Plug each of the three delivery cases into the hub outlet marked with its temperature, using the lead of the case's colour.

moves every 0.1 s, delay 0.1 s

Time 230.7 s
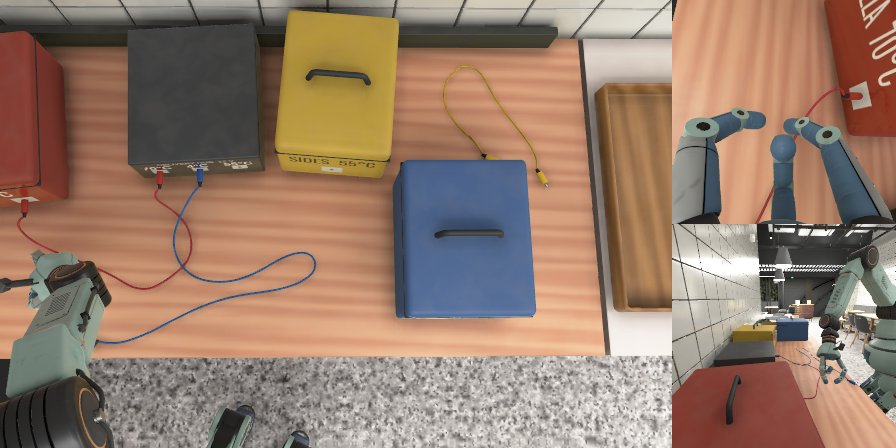C579 R360778278437576518532505595024t500469639i507504646m518489596e424659224

R525506461504467504500
R525507461503467505500
R524508461502468505500
R520512466500471505500
R514516471499475504500
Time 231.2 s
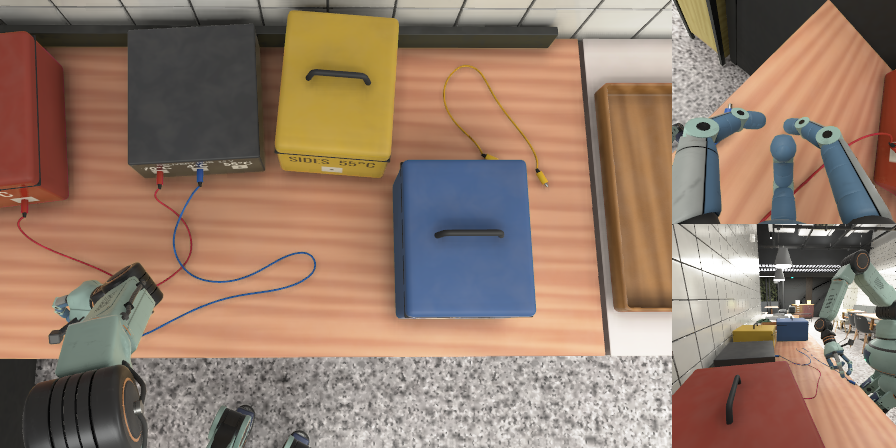C579 R373781257430569483474497596024t500469639i507504646m518489596e433661228

R508514481499484502500
R503506493499494501500
hold
hold
Rt500497500i497498498
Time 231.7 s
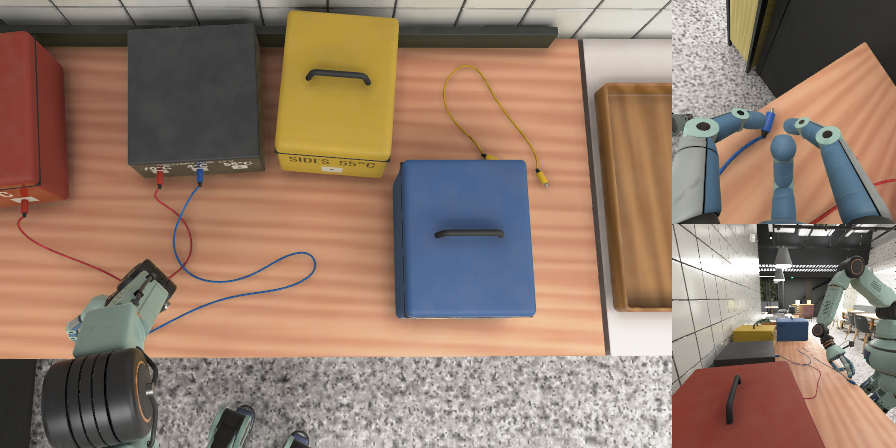C579 R377786248433566466451496587024t500469639i507504646m518489596e434667232

Ri496497497
Ri496497497
hold
hold
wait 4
R497509499500503500500
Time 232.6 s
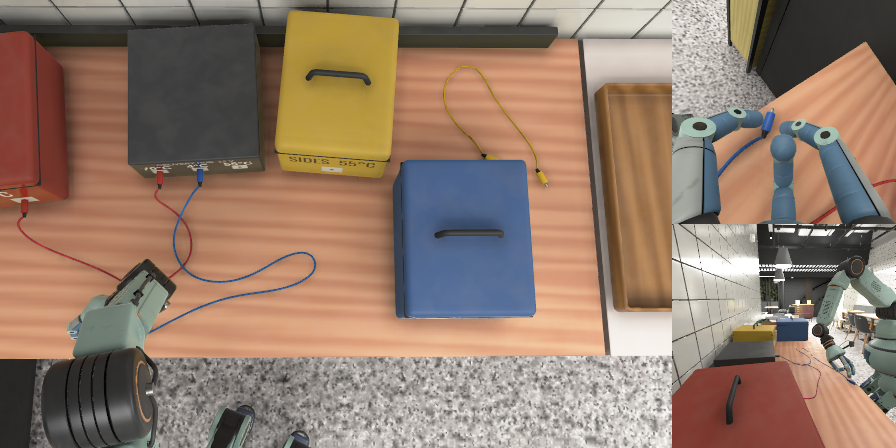C579 R377786248433566466451496587022t500466640i503501643m518489596e433667232

R494517499500505500500
R495517500500504500500
R498512500
R500508499
R500505499
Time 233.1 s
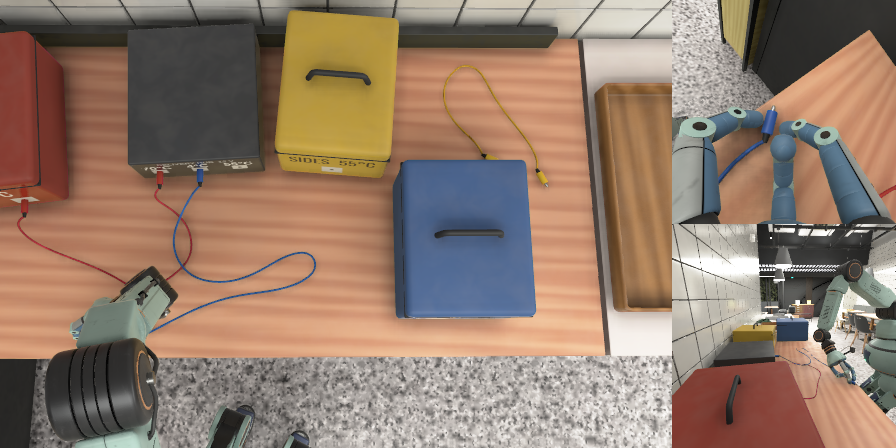C579 R375793248432566469456496590022t500466640i503501643m518489596e432671235

hold
Rt500500499
Rt500500498
Rt500499498
Rt500500498
R500501500t500501500i499500499
R500502500t500501501
hold
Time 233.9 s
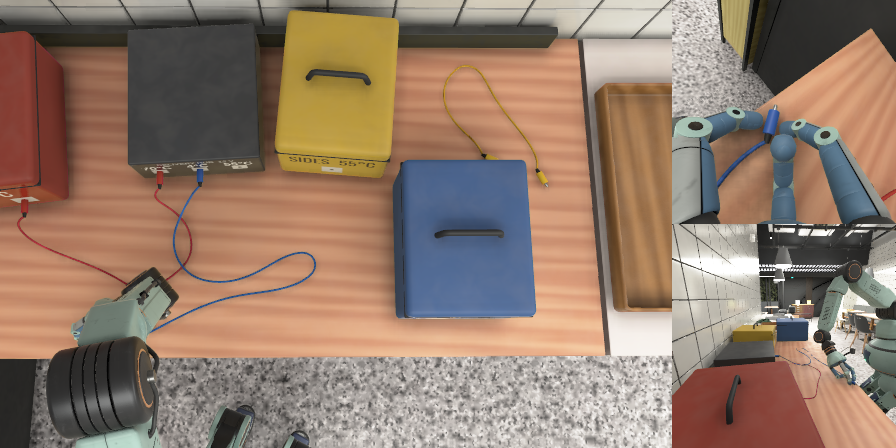C579 R375794248432566469456496590022t500466637i503501643m518489596e432672236

Ri498500499
Rt500501500i497500498
Rt500502500i496500498
Rt500510499i495499498
Rt500510500
Ri494499498
Ri493499497
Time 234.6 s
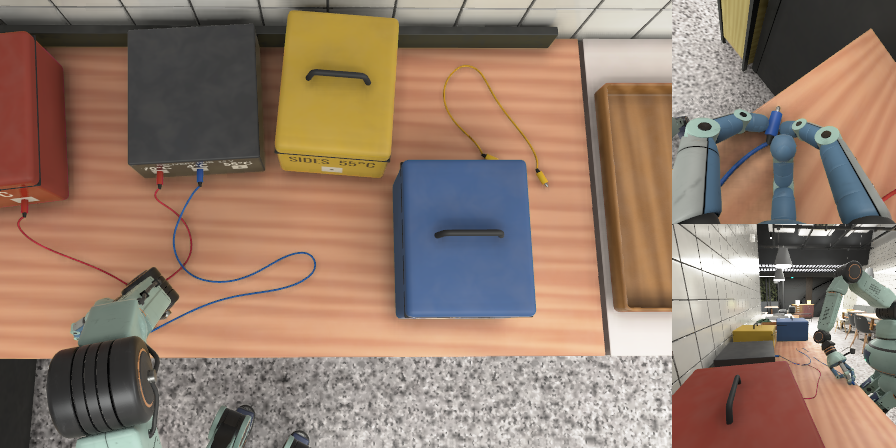C579 R376794248432566469456496590017t500475637i503501643m518489596e432672236

Rt500504500
Rt500506499i493499496
hold
Rt500505499i493498495
hold
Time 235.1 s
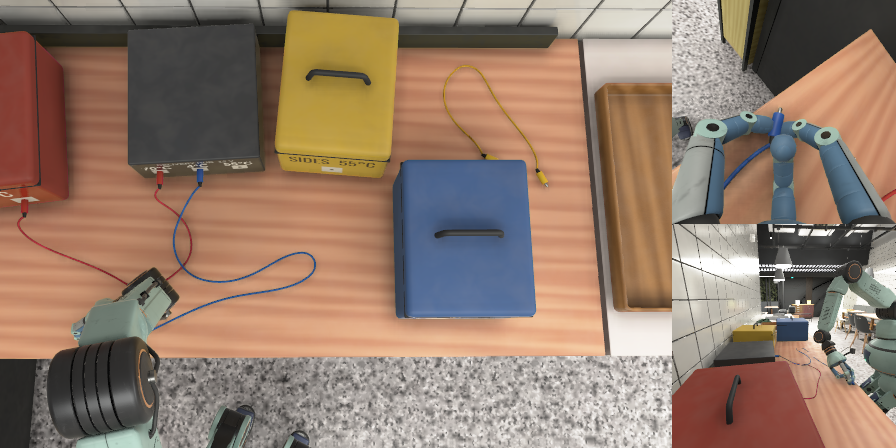C579 R376794248431566469456496590014t500478638i502502643m518489596e432672236

Ri493496495
Rt500504499i493494495
Ri493493495
Ri494493495
Ri494492496
R500501500i495491496
R500499500
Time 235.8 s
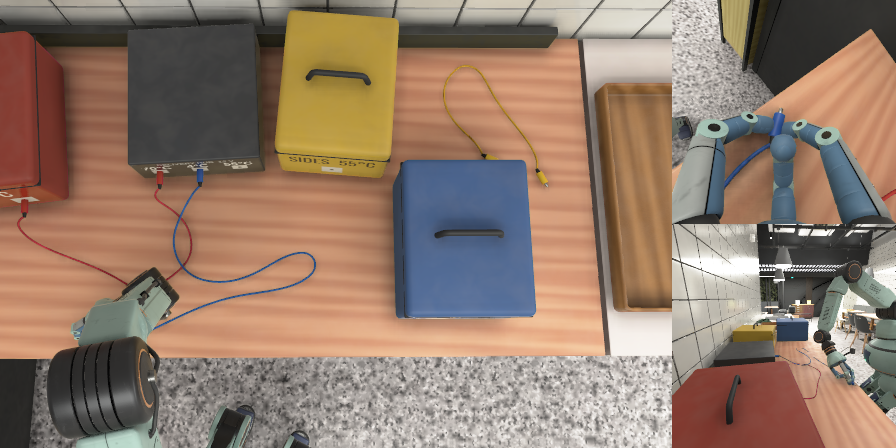C579 R376794248431566469456496590014t500479639i502502643m518489596e432672236

R501499501i496490495
R502498503
R506496508i499490495
R509495512i500491496
R513495516
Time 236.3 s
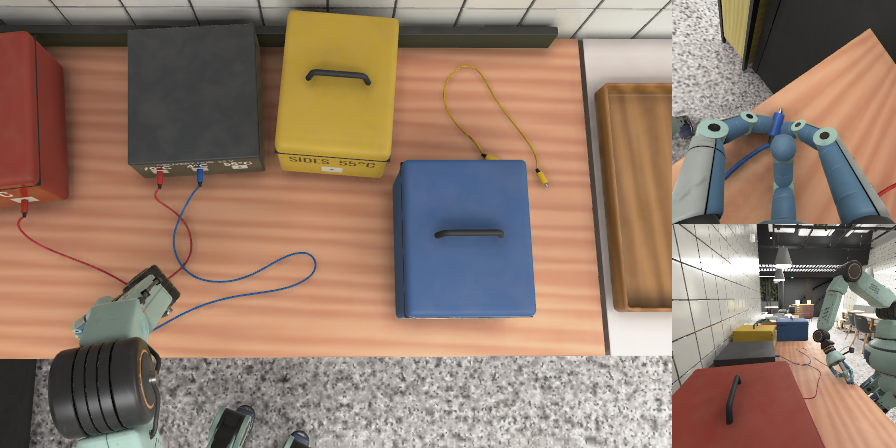C579 R377793249432566469456496590014t500478639i502501643m518489596e433672236

R513495517
R509497511
hold
hold
hold
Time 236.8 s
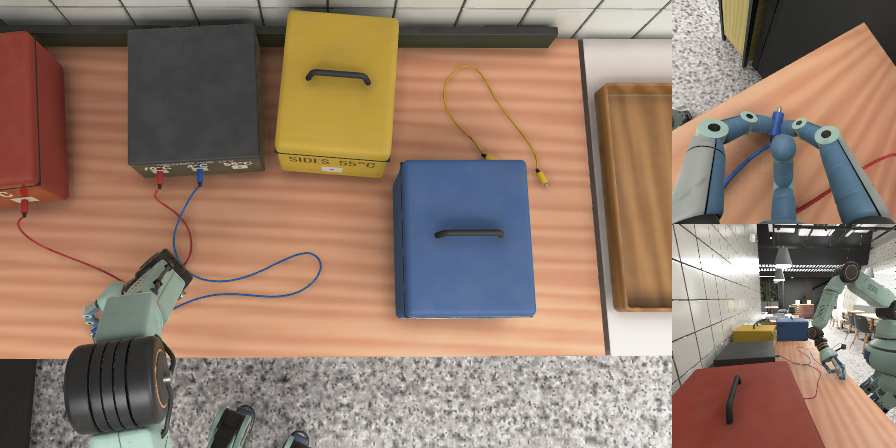C579 R382791256432566469456496590015t500478639i504501644m518489596e437672236

hold
R509498503500503499500
R519496505499507499500
R523495506499508499500
R526496506498508498500
R540497510497513497500
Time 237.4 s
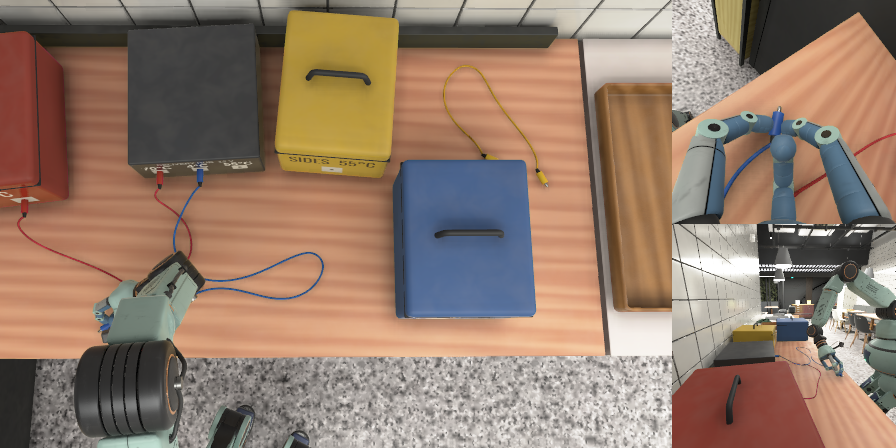C579 R388789258430567474463497593015t500478639i504501644m518489596e441670235

R555498513497519496500
R563498513498522496500
R563498511498522495500
R562498506498523494500
R562498501499523494500
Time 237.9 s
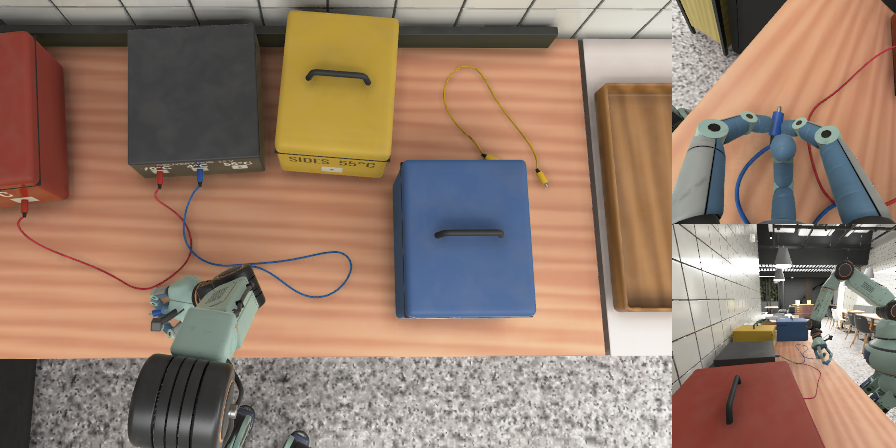C579 R417788265429571495497503600015t500478639i504501644m518489596e459665230

R561498499499523495500
R562498498499524494500
R562498498499524494500
R561497499499524494500
R562497499499525495500
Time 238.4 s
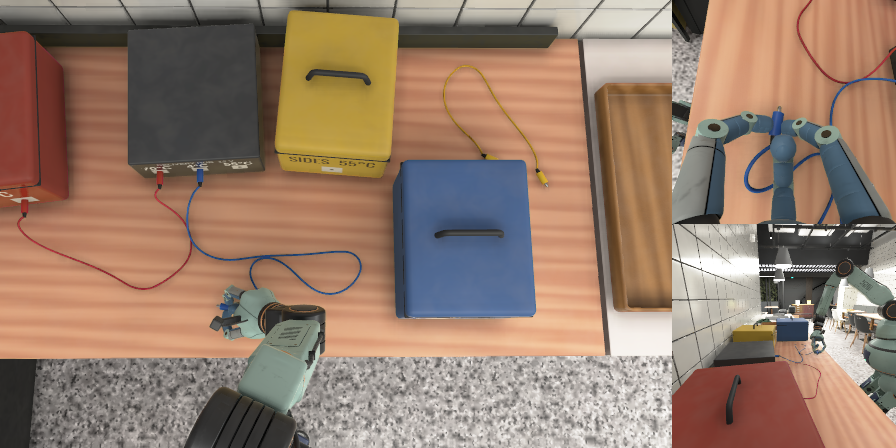C579 R452787266441577524541503591015t500478639i504501644m518489596e475658220

R562496498500525496500
R561496494500525497500
R561496489500526497500
R561495484501527498500
R562495479502527500500
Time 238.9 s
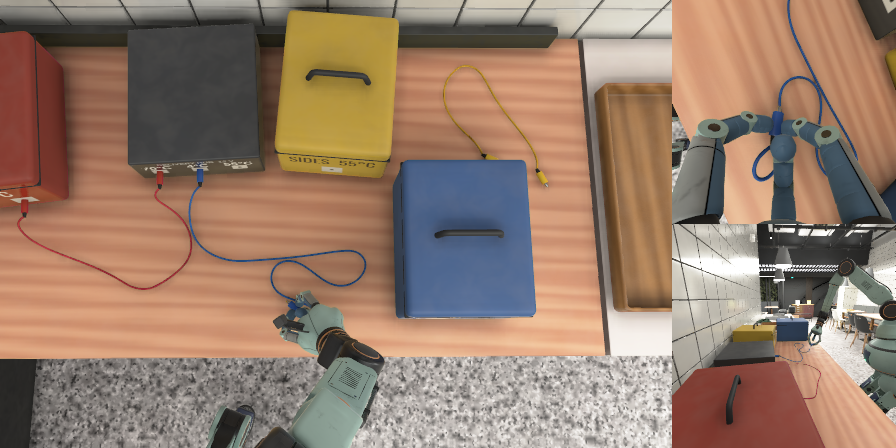C579 R487785264463581547579500561015t500478639i504501644m518489596e486655209

R562495471503527502500
R562495465503527503500
R561496466504526503500
R562497471506525504500
R561498484507523503500
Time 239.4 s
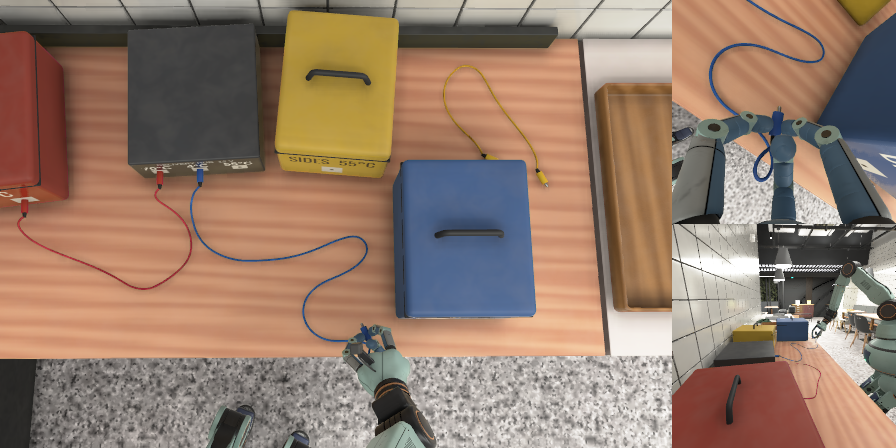C579 R522782249488576563599503515015t500478639i504501644m518489596e499654195

R559499495507521503500
R548500501505515501500
R535502502503510500500
R519501502502505499500
R506500501
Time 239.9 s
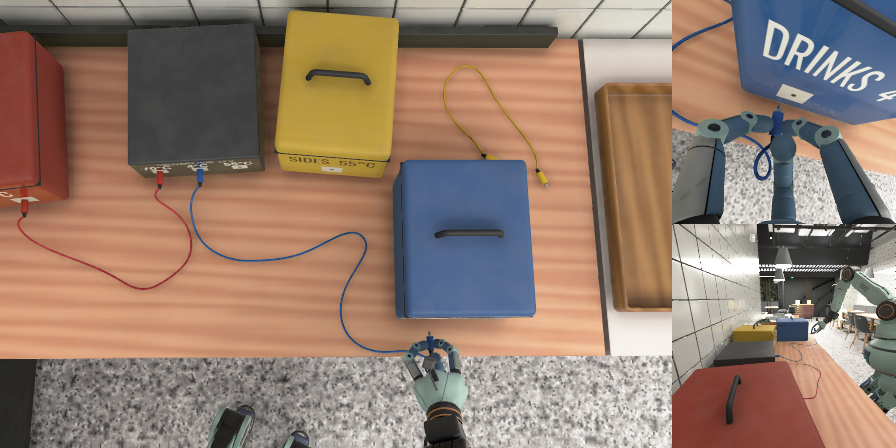C579 R551782245507569572598508483015t500478639i504501644m518489596e509661190

hold
hold
R502503501500501500500
R504505502499501500500
R504504505
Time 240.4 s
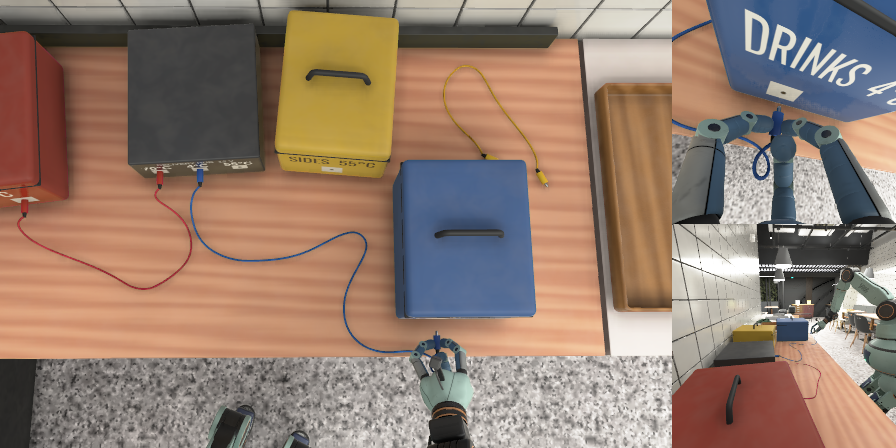C579 R553782245509568572598507481015t500478639i504501644m518489596e510662190

R502502507
R500501505
R500500502
hold
hold
R498500503498501500500
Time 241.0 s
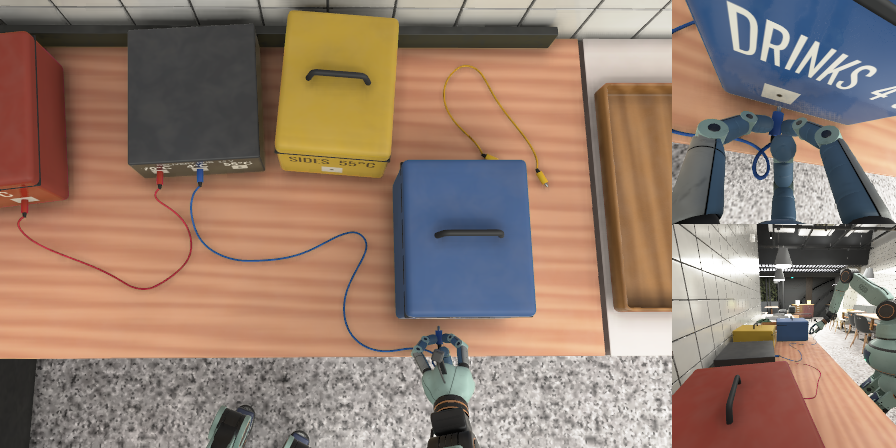C579 R554784248509569572598507481015t500478639i504501644m518489596e510663191

R497500505495501500500
R498499506
R499500506
R500500505
R500500504
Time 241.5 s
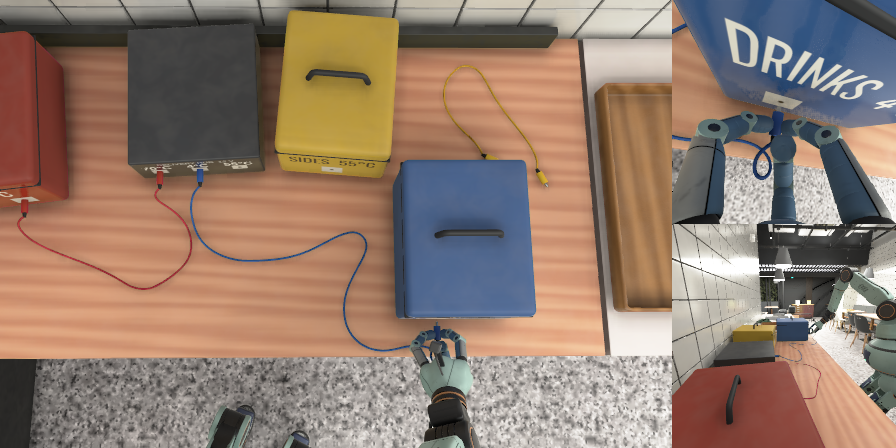C579 R553784250510572569598506480015t500478639i504501644m518489596e508662193

R500500503
R500500502
R500500502
R500500501
hold
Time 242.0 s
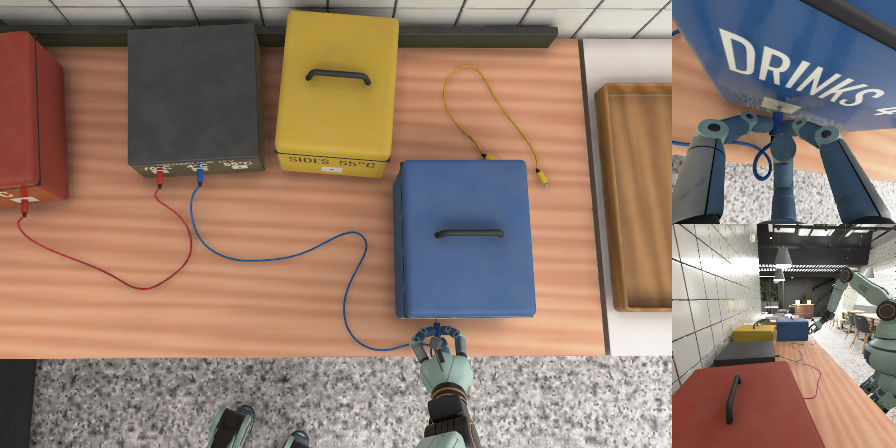C579 R553784251510572569598506480015t500478639i504501643m518489596e508662194

hold
R500500501
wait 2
R501500502500498500500
R501500502500495500500
R502500502500492500500
